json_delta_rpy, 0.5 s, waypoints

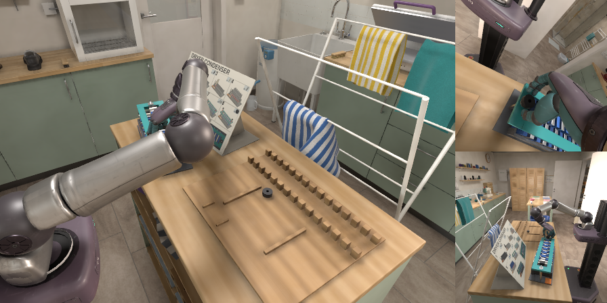R 414 286 131, -1 0 -100, -100 6 1, 40, tips 15 19 124, 24 74 126, 7 74 125, -10 40 66, -22 39 59. Base. Camera 257 -480 639, 35 72 -59, 90 -44 0

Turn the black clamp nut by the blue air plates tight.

{"arm": {"position": {"x": 0.4, "y": -0.2, "z": 1.6}, "rotation": {"roll": 0.1, "pitch": -0.1, "yaw": -0.5}, "grip": 0.30, "thumb": {"thumb_x": 0.0, "thumb_y": 5.0, "thumb_z": 0.0}, "index": {"index_x": 0.0, "index_y": -6.0, "index_z": 0.0}, "middle": {"middle_x": 0.0, "middle_y": -5.0, "middle_z": 0.0}, "ring": {"ring_x": 0.0, "ring_y": 0.0, "ring_z": 0.1}, "little": {"little_x": 0.1, "little_y": 0.0, "little_z": 0.1}}, "base": {"forward": 0.7, "left": -0.7, "turn_left": 0.0}}
